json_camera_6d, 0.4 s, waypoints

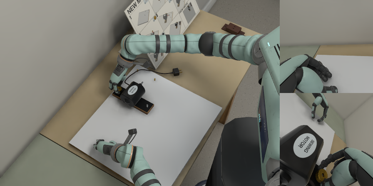R -85 -17 1593, 0 58 82, -71 57 -41, 3, tips 2 28 105, 24 50 106, 5 37 64. L -122 182 1469, 0 -6 100, 100 3 0, 20, tips 12 -23 104, 17 -55 105, 3 -56 105. Base. Camera 1336, 0 -58 -82
{"right": {"position": [-0.085, -0.017, 1.593], "rotation": [0.704, 0.581, -0.409, -0.711, 0.575, -0.406], "gripper": 0.003, "thumb": [0.002, 0.028, 0.105], "index": [0.024, 0.050, 0.106], "middle": [0.005, 0.037, 0.064]}, "left": {"position": [-0.122, 0.182, 1.469], "rotation": [0.031, -0.998, -0.058, 1.000, 0.031, -0.001], "gripper": 0.020, "thumb": [0.012, -0.023, 0.104], "index": [0.017, -0.055, 0.105], "middle": [0.003, -0.056, 0.105]}, "base": [0.000, 0.000, 0.000]}

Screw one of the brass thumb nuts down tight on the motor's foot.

{"right": {"position": [-0.087, -0.016, 1.595], "rotation": [0.703, 0.580, -0.410, -0.711, 0.575, -0.404], "gripper": 0.000, "thumb": [0.016, 0.040, 0.101], "index": [0.016, 0.036, 0.099], "middle": [0.005, 0.037, 0.063]}, "left": {"position": [-0.122, 0.190, 1.479], "rotation": [0.019, -0.998, -0.053, 1.000, 0.019, -0.014], "gripper": 0.030, "thumb": [0.012, -0.023, 0.104], "index": [0.017, -0.055, 0.105], "middle": [-0.001, -0.076, 0.110]}, "base": [0.000, 0.000, 0.000]}
